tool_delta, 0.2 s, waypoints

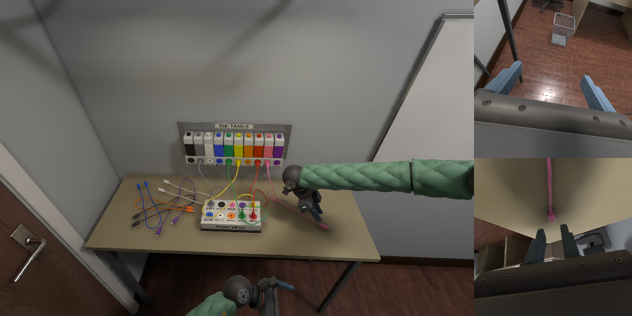R 323 754 533, 55 80 -22, 38 0 93, 26. L 181 860 249, 86 50 -4, -4 0 -100, 99. Base. Camera 1672, 0 65 76, 100 0 0

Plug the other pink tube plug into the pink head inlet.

R501499504502500503500 L500500500 B500500500
